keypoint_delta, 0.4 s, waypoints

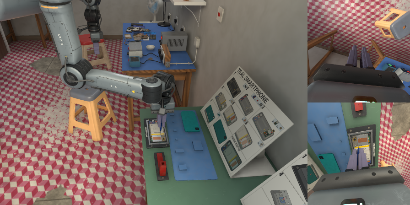R 50 634 738, 0 100 0, -99 0 -13, 7. L -325 530 1260, 0 100 -1, -31 1 95, 15. Base. Camera 721, 2 58 82, 100 -3 0

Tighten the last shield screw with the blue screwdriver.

R501499501484501512515501487 L500500500 B500500500
